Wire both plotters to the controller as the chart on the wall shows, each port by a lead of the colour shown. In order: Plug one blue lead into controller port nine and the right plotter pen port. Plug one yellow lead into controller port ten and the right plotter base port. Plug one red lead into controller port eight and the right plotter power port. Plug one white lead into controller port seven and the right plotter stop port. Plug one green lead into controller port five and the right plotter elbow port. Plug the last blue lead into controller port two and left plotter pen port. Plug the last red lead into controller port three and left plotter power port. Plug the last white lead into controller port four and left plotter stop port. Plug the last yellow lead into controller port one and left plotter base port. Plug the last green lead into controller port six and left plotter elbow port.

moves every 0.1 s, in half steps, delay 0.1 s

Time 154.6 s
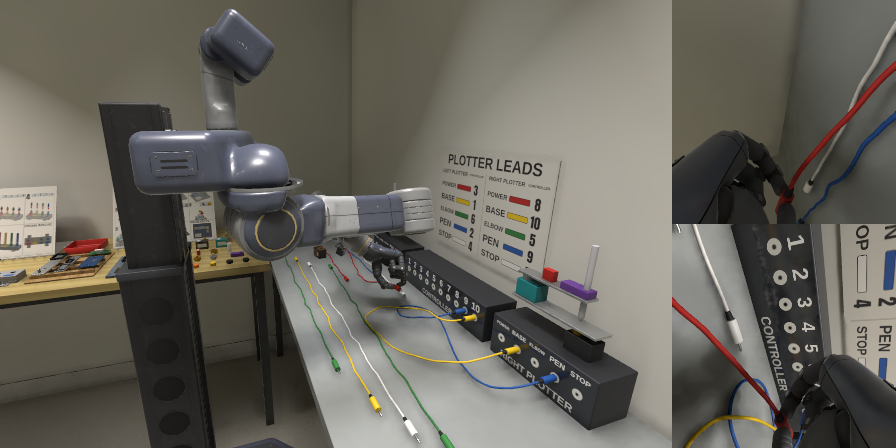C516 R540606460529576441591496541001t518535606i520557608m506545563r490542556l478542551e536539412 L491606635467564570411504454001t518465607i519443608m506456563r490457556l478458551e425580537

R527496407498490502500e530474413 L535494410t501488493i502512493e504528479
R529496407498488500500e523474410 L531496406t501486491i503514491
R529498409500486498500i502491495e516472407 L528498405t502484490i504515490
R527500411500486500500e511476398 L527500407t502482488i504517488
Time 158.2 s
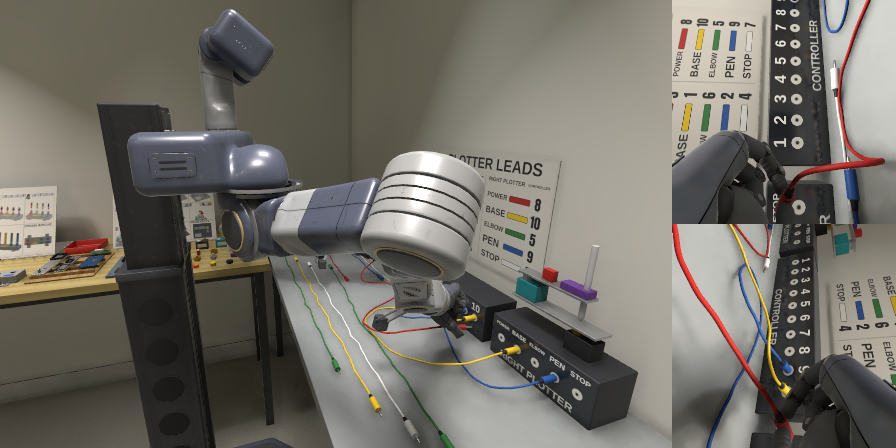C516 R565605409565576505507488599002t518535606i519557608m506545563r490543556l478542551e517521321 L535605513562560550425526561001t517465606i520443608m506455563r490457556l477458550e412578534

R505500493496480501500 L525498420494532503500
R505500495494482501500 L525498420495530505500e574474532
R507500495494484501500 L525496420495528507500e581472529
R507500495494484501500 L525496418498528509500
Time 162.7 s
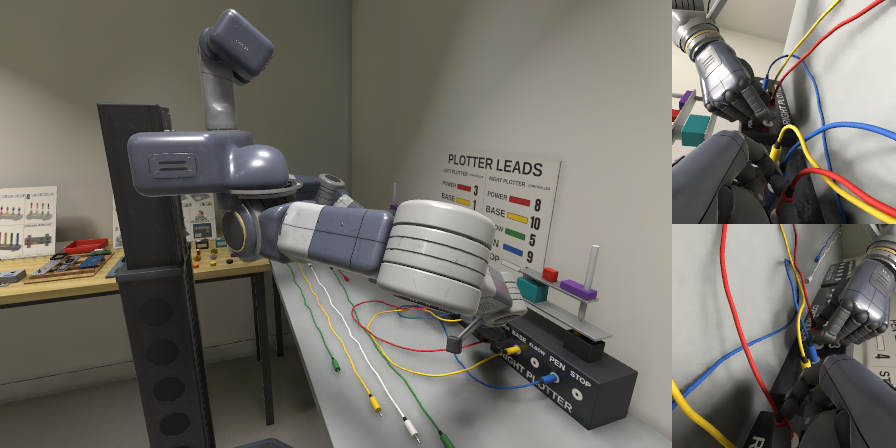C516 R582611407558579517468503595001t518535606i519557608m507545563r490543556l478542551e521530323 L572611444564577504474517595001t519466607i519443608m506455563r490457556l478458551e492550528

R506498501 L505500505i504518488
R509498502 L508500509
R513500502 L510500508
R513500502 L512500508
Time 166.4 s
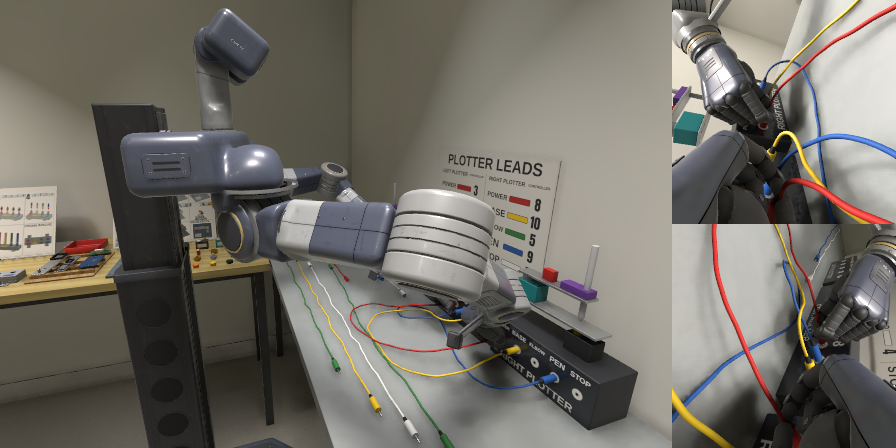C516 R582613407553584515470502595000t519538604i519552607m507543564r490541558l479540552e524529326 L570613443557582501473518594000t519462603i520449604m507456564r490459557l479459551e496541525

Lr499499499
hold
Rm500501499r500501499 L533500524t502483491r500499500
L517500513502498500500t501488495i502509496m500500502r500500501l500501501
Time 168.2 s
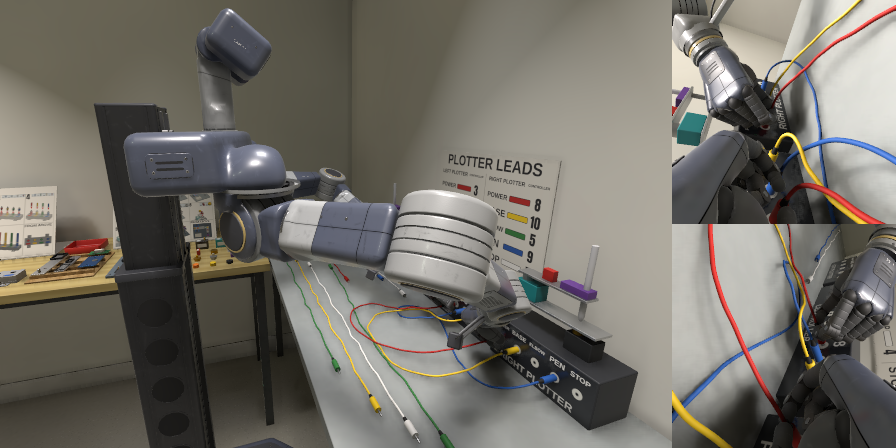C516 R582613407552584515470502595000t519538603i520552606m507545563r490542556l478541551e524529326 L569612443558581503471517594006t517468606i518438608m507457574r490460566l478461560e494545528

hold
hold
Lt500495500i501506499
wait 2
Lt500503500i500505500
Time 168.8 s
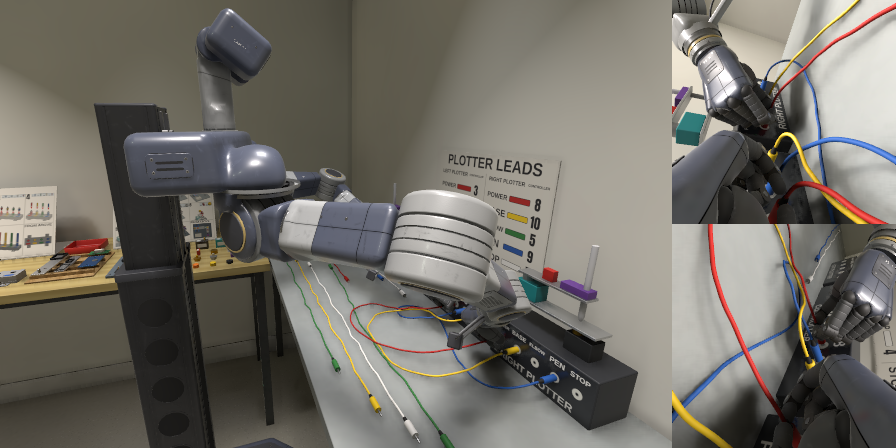C516 R582613407552584515470502595000t519538603i520552606m507545563r490542556l478541551e524529326 L569612443558581503471517594003t517466606i518441608m507457574r490460566l478461560e494545527

Lt501496497i501506497m500500499r500500499l500500499
Lt502487492i503512492m500500497r500500497l500500497
Lt503479487i504516488l501500497
Lm500500497r500500497
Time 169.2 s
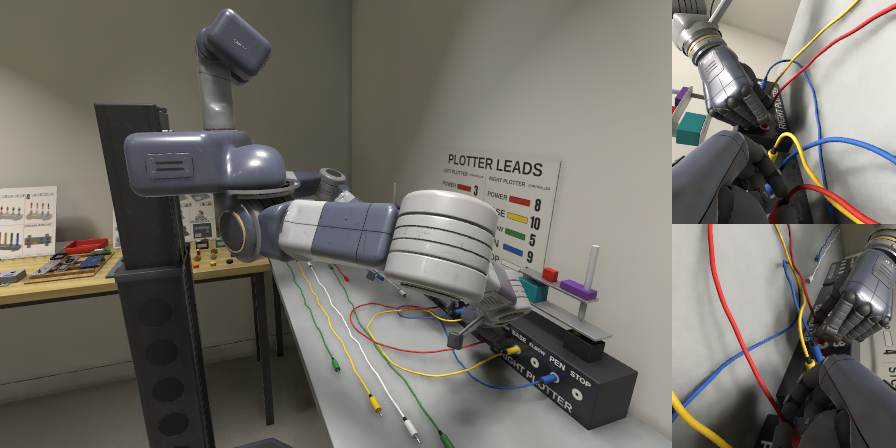C516 R582613407552584515470502595000t519538603i520552606m507545563r490542556l478541551e524529326 L569612443558581503471517594001t517467607i519444608m507457573r490460565l478461558e494545527

L502498502t501485492i502512493m500500497r500500497l501499498
L509498502t501490495i502508496m500500497l501499498
L513498506t500493497i501506498m500500497r500500497l500500498
L519498513t501491495i502508496m500500497r500499497l500500498
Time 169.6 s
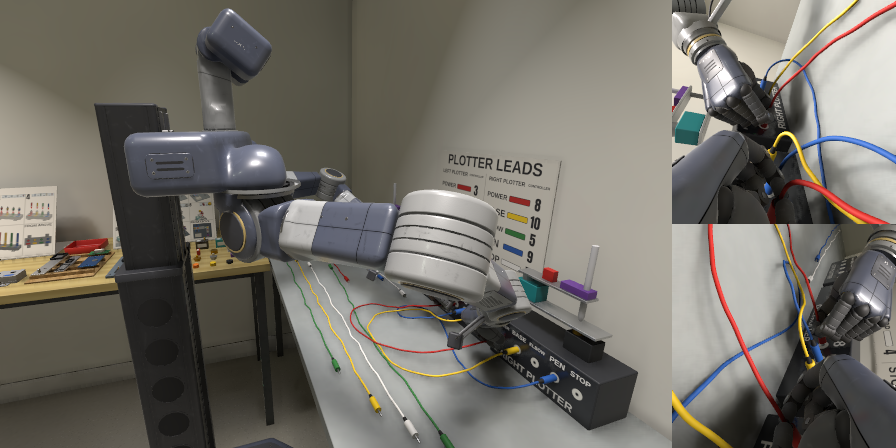C516 R582613407552584515470502595000t519538603i520552606m507545563r490542556l478541551e524529326 L569612443558581503471517594000t518462605i520447605m507457569r490460561l479460556e494545527

L526500517500498500500t501488494i502510495m500500497l500500498
L531500521t501486493i502511494m500500497r500499498l500499498
L535500524t501484492i503513494r500499498l500499498
L540500529t501483491i503514493m500499498
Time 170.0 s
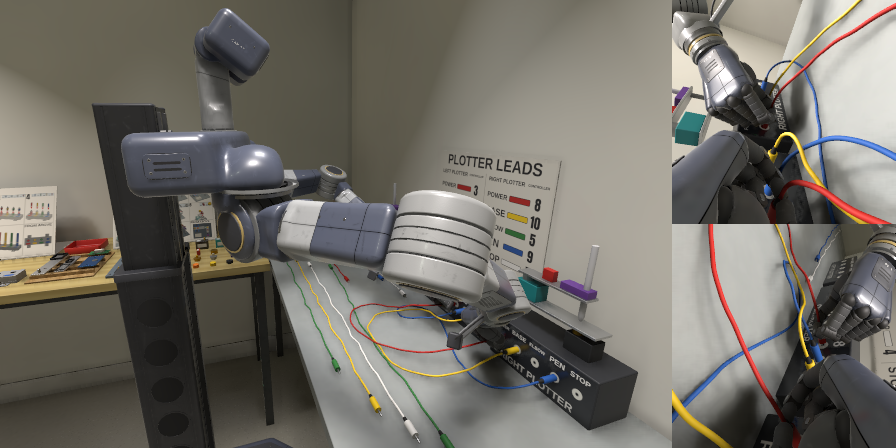C516 R582613407553584515470502595000t519538604i520552606m507545563r490542556l478541551e524529326 L570612443558582501472518594000t519463604i520448604m507457565r490459558l478460553e495543526

L543500530t501482490r500499499l500499499
Lm500499499r500499499l500499499
hold
hold
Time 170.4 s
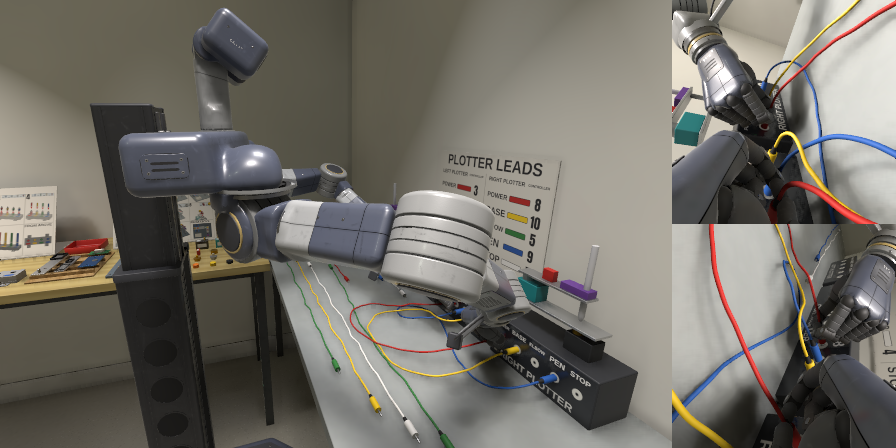C516 R582613407553584515470502595000t519538604i519552606m507545563r490542556l478541551e524529326 L570613443558582501473519594000t521461605i520451601m507456563r490458556l478458551e496542525

Li502511496r499499500
hold
L529498525t499485490i502510497m500500501r500499500
L512502510500498502500t497492495i500502501m500500502r500501504l500500502
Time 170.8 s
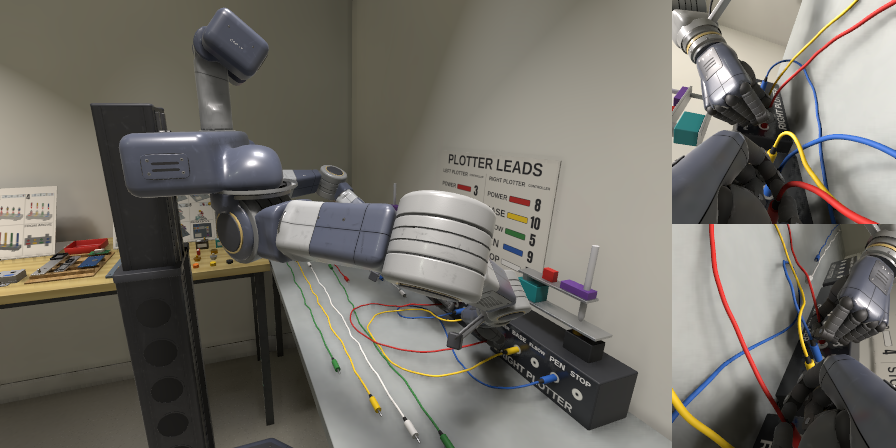C516 R582613407553584515470502595000t519538604i519552606m507545563r490542556l478541551e524529326 L570613442558581501472519594000t522461605i520451602m507455563r490457556l478458551e496543526

L503502504499500504500t496502500i498491504m499501507l501503505
L500498502497502507500t496508502i498487504m499503508r500502508l501503507
L498494502498500509500t496509503i498486504m499501508
L495492505500498508500t496508502r500501505l500500504
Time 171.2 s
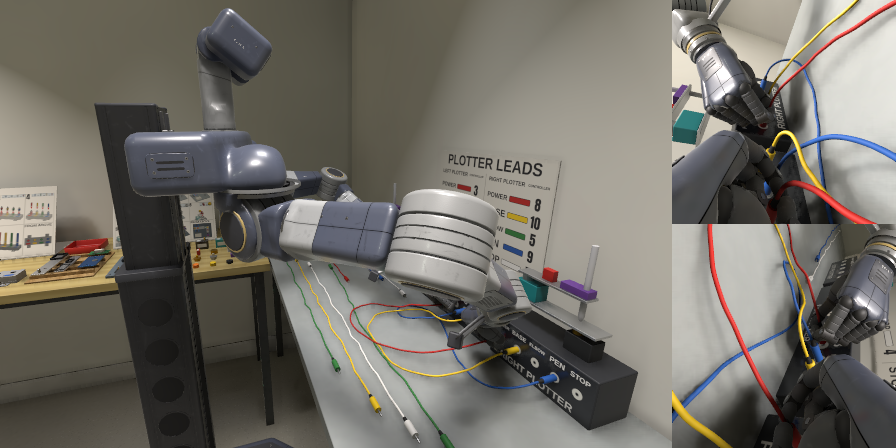C516 R582613408552584515469502595000t519538603i520552606m507545563r490542556l478541551e524528326 L570613443557582501472519594000t521463605i519444606m506457569r490459561l478461555e495543526

L495494505499500506500t496505501i499496501m500499503r500500502
Lt499501500i500501500
Lt501498499r500500501
L500502502500500502500
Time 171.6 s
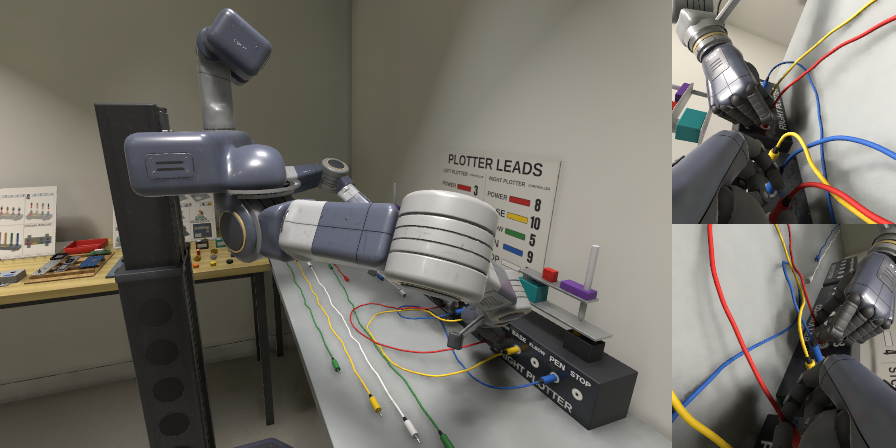C516 R582613407552584515469502595000t519538603i520552606m507545563r490542556l478541551e524529326 L569611443554584501471518594009t516471607i518436608m506457574r490459566l478461559e496537525

hold
hold
Lt500496500i500505500
hold
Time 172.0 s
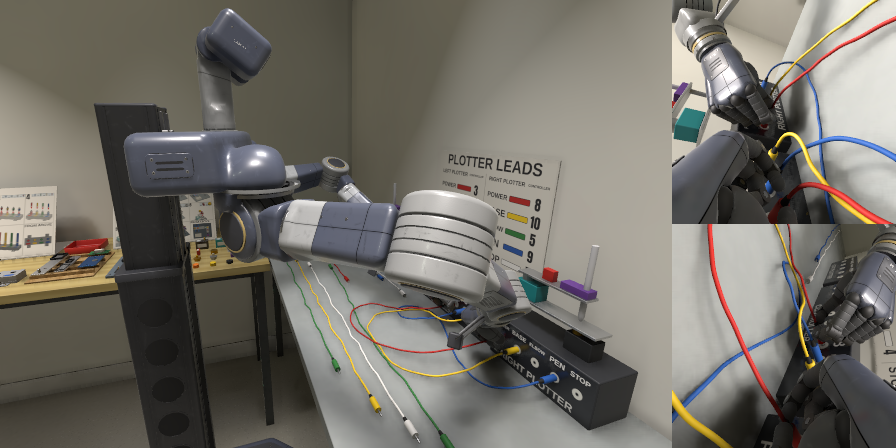C516 R582613407552584515469502595000t519538603i520552606m507545563r490542556l478541551e524529326 L569612443553585501470518594006t518469606i518437608m506457574r490460566l478461559e497536525

Li501505500
Lt500498500i501505500
Lt500498500i501505500
Lt500499498i500503498r500500499
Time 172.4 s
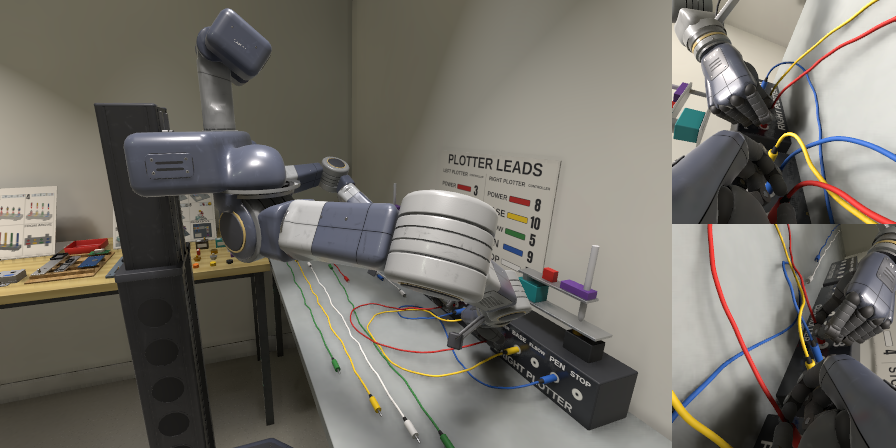C516 R582613407552584515469502595000t519538603i520552606m507545563r490542556l478541551e524529326 L569612443553585501470518594001t518465607i519443608m506457574r490460566l478461559e497536525

Lt501491494i502509493m500500498r500500497l501500498
Lt502483489i503515488m500500497
L502502502t503480487i504517487m500500497r500500497l501500497
L507502503t502479487i503519487m500500497r500500497
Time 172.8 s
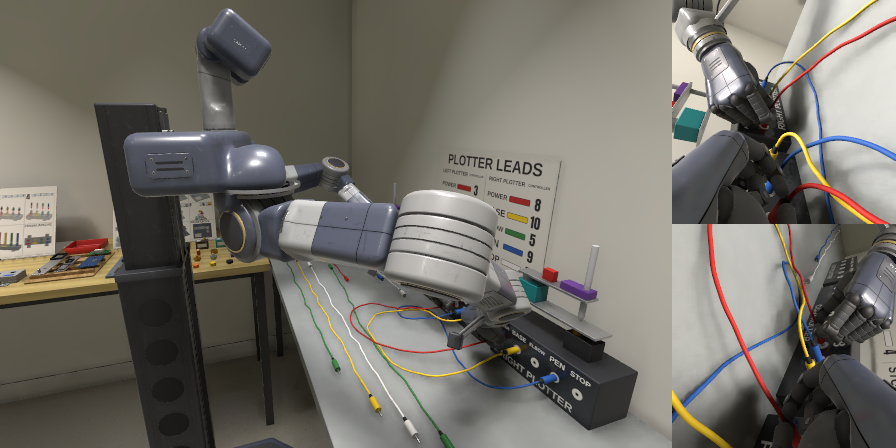C516 R582613407552584515469502595000t519538603i520552606m507545563r490542556l478541551e524529326 L569612443553585501470518594000t518466606i520444608m506457572r490460564l479461558e497536525

L511502504m500500497l501500498
Lm500500497r500500497l501500498
Lm500500497l500500498
Lt502478485i504518488m500500497r500499497l500500498
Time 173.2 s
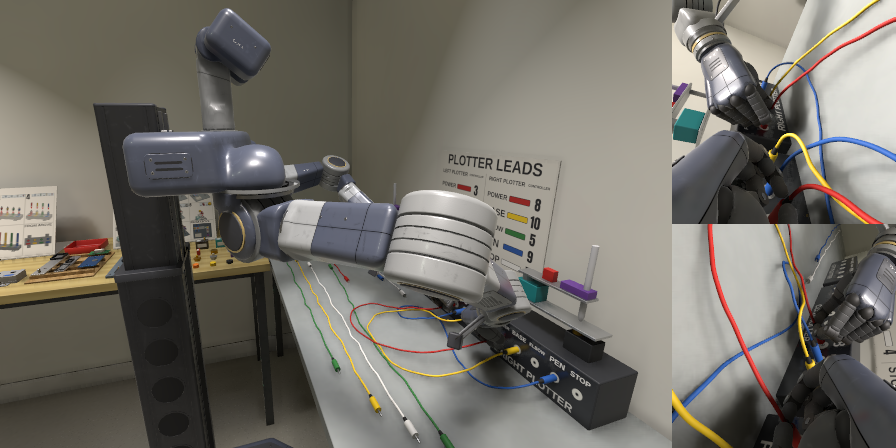C516 R582613407553584515470502595000t519538604i520552606m507545563r490542556l478541551e524529326 L569612443553585500471518594001t519466607i519445607m506457569r490460561l479460555e497535524

hold
L507502505t500486492i502510495r500500499
L501502504t499498499i500500501m500500501r500501501l500500501
L494502501t499501499i500497502m500500502
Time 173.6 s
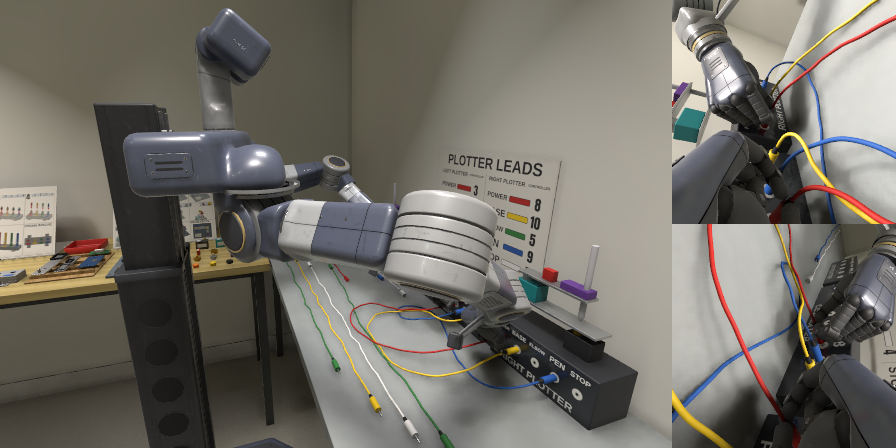C516 R582613407552584515470502595000t519538603i520552606m507545563r490542556l478541551e524529326 L569612443553585500471518594000t520467608i519447605m506457566r490459558l479460553e497535524

L492504500t499503499i499496501r500500501
L494502499t500504499i500495500
Lt499502499i499495500m500500502r500500502l500500502
Lt498499500i499496501m500500502l501501502
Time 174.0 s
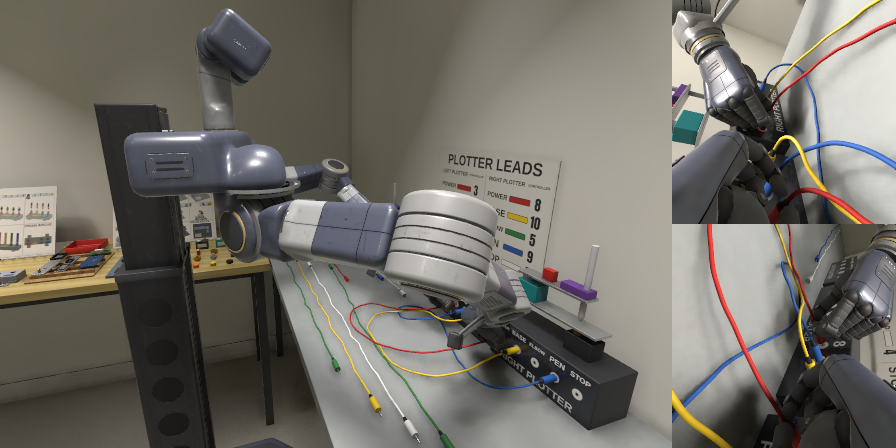C516 R582613407552584515469502595000t519538603i520552606m507545563r490542556l478541551e524529326 L568612443553585501470518594005t519469607i519443607m506457568r490460560l479460554e496538525

Lt498498500m500500505r500500502l501501503
Lm500500505r500500502
Lt500494499i501505500r500500504l500500503
Lm500499502
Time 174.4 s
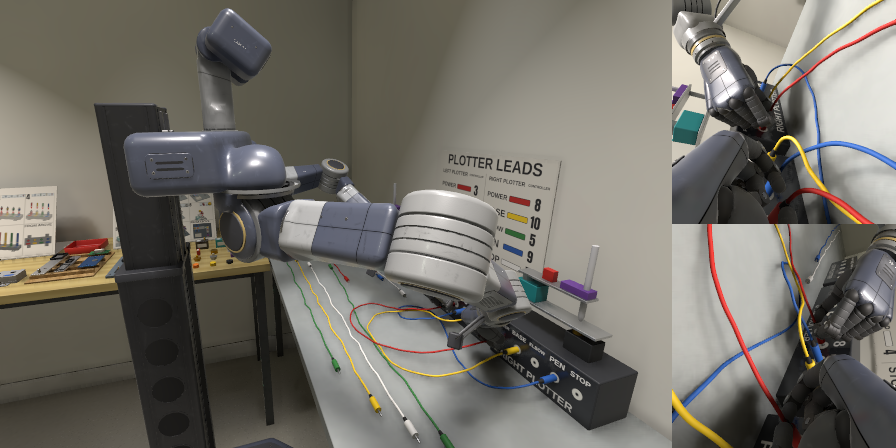C516 R582613407552584515469502595000t519538603i520552606m507545563r490542556l478541551e524529326 L568612443553585501470518594006t517468607i518439608m506457572r490460562l479462557e496538525

hold
Li500505500
Li500505500
Lt500504500
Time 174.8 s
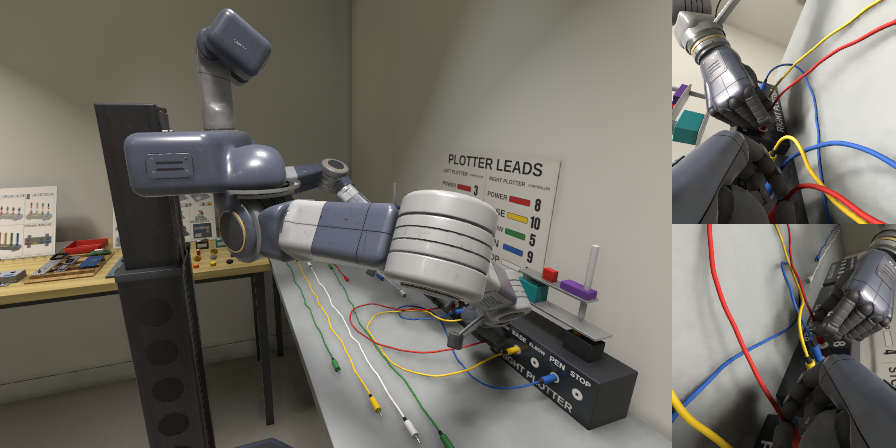C516 R582613407552584515469502595000t519538603i520552606m507545563r490542556l478541551e524529326 L568612443553585501470518594000t518463606i519444608m506456574r490460566l479461559e496538525

Lt500496496i501505496m500500499r500500499l500499499
Lt502487491i503511491m500500497r500500497l500499498
Lt503480488i504516487l501500497
Lm500500497r500500497l501499497
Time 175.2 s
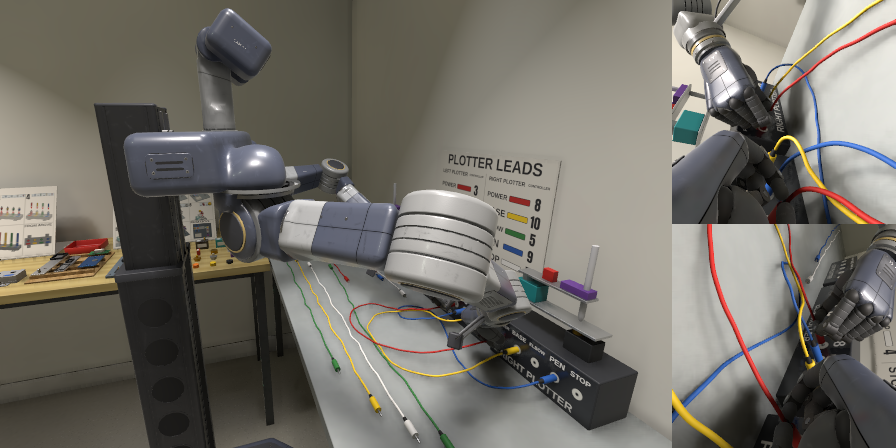C516 R582613407552584515469502595000t519538603i520552606m507545563r490542556l478541551e524529326 L568612443553585501470518594000t518465606i519447607m506456573r490460565l479461558e496538525

L505502503t502480488i504518487m500500497r500500497
L509502504t502479487m500500497r500500497l500500498
L516502509i504518487m500500497r500500497l500500498
L521504512t502478486i504518487m500500497r500500497l500500498
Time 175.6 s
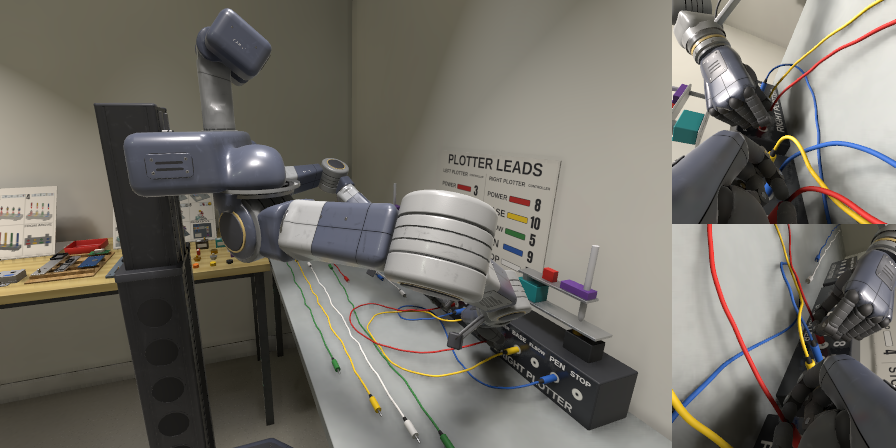C516 R582613407552584515470502595000t519538604i520552606m507545563r490542556l478541551e524529326 L568612443553585500471518594000t519465607i519447607m506456569r491460561l479460555e497537525

L528504517
L532504520m500500497r499499498l500499498
L535504522t499477485i503515492m500500497
L534506520i502512495l500499498
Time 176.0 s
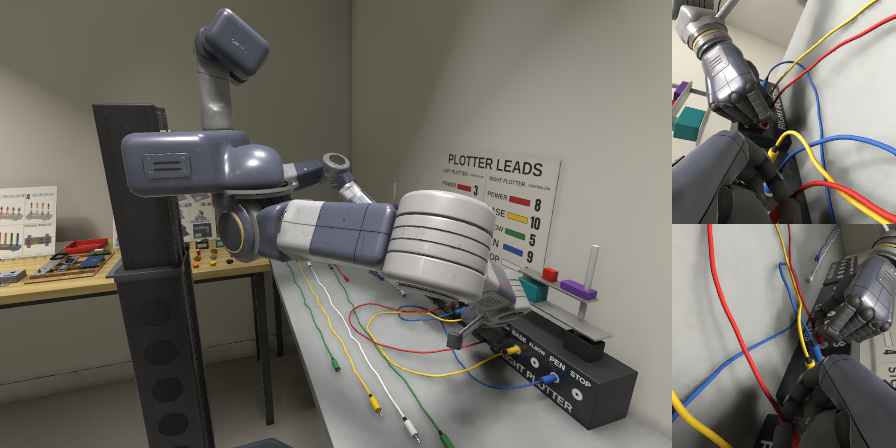C516 R582613407553584515470502595000t519538604i520552606m507545563r490542556l478541551e524529326 L570612444553585500471518594000t524463606i520453602m507456566r490460558l479460553e498533523

L539506521m500499498r500499499
Ll500499499
R531496502500502498500 Lr500498499
hold
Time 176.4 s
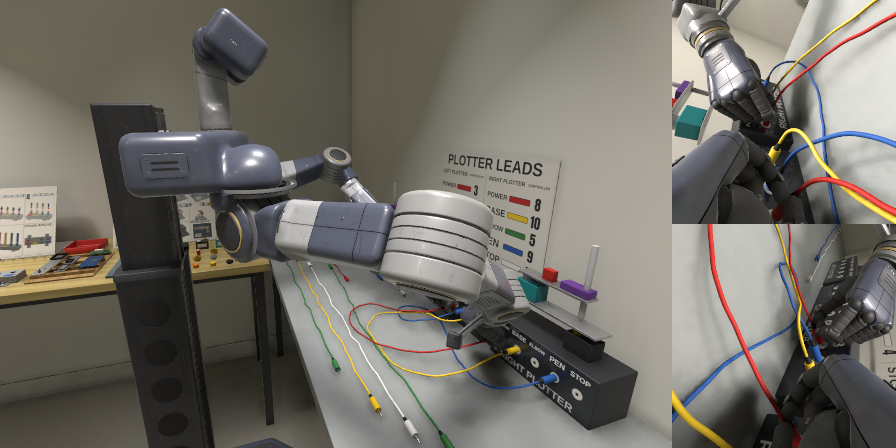C516 R582613407553583515470502595000t519538604i519552606m507545563r490542556l478541551e524529326 L570611444552585499471519594000t526463606i521453602m507455563r490459557l478458551e500529520

Lt494478486i502512494
L528508517t496479487i502511495m500500501
L512502508500498500500t495488493i500502500m500501504r500501504l500500502
R531496500 L502500502498500500500t494500499i498490504m500501509r500502508l501503505
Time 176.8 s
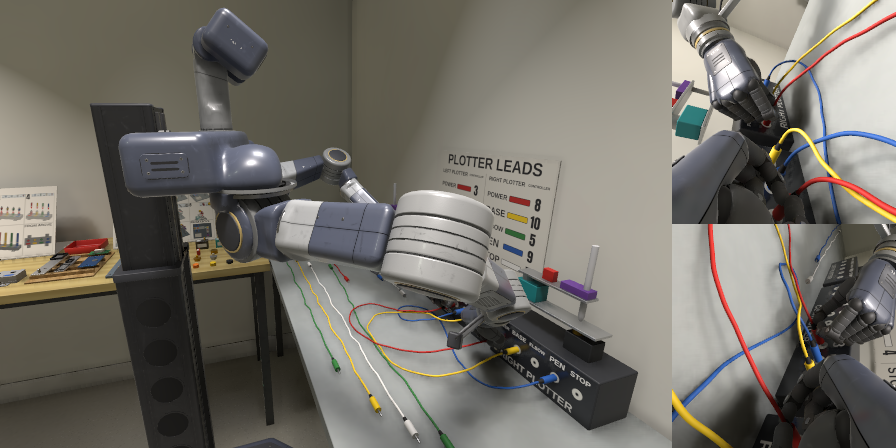C516 R582613407553584515469502595000t519538604i520552606m507545563r490542556l478541551e524529326 L571611444553585499471519594000t527463606i521453602m507455563r490457556l478458551e499530521

L500504500500500500500t494506501i498485505m500501506r500501506l501503507
L498508498502500500500t492507502i497484505
L493510497504500499500t493508502i498487504m500500502r500500502l500500504
L494508499t492505501i499497501m499500504r500500502l500500502
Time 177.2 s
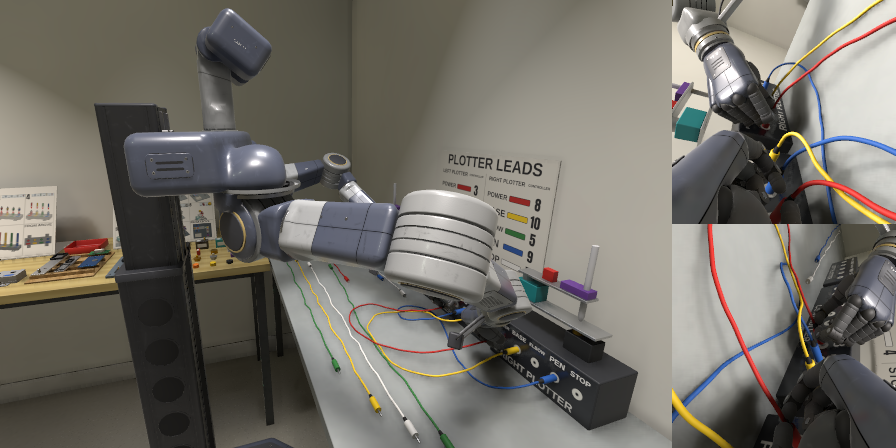C516 R582613407552584515469502595000t519538604i520552606m507545563r490542556l478541551e524529326 L569612443553585500471518594005t520467607i518438608m507456570r490459563l479461558e498533523

L496504499t497501499i500501500r500500502
Lt500498499i500503499r500500502
Lt502498499m500500501r500501501
Lr500501501
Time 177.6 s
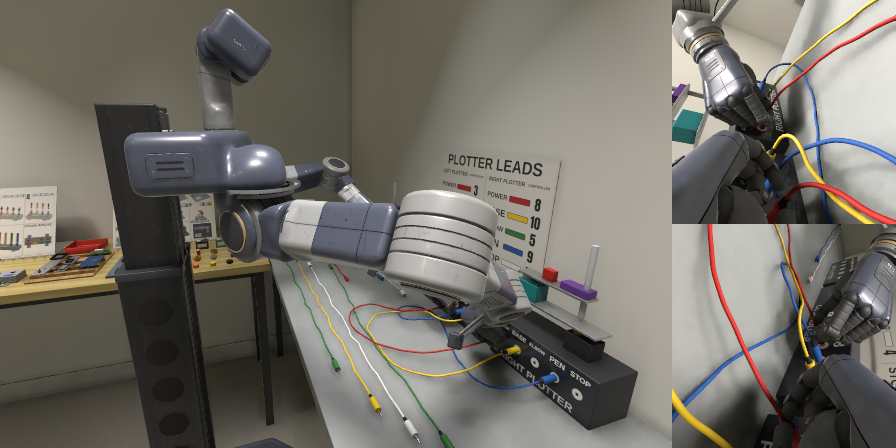C516 R582613407552584515469502595000t519538603i520552606m507545563r490542556l478541551e524529326 L568612443553585501471518594008t516470607i518436608m506457574r490459565l478461559e497537525

Lt501496500i501505500
hold
Li500505500
Lt500498500i500505500
Lt500498500i500505500
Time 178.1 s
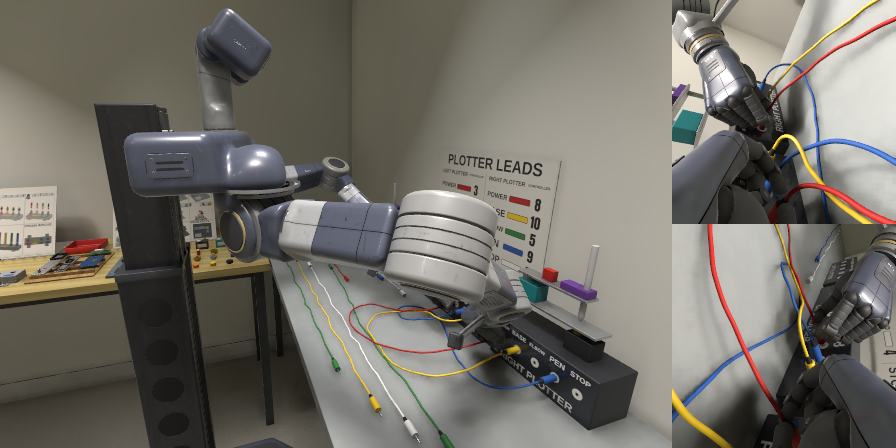C516 R582613407552584515469502595000t519538603i520552606m507545563r490542556l478541551e524529326 L568612443553585500471518594001t518465606i518441608m506457574r490460566l478461559e497537525

Lt500498500i501505500
Lt500498500i501505499
Lt500496497i501506496m500500499r500500499l500500499
Lt502487492i503514491m500500497r500500497l501500497
